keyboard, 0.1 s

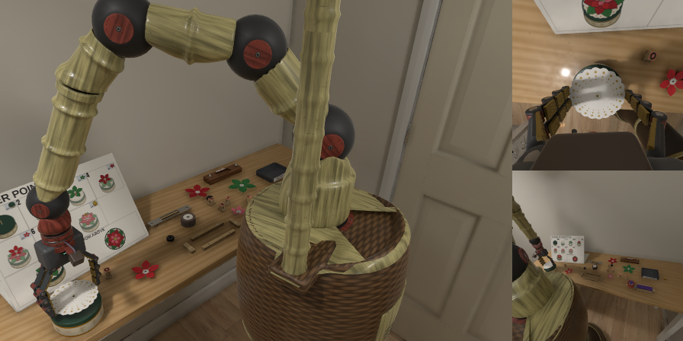R -424 730 673, 0 100 0, 61 0 79, 110. Camera 1612, 2 47 88, 100 -4 0

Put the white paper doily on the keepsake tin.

> f2 x10
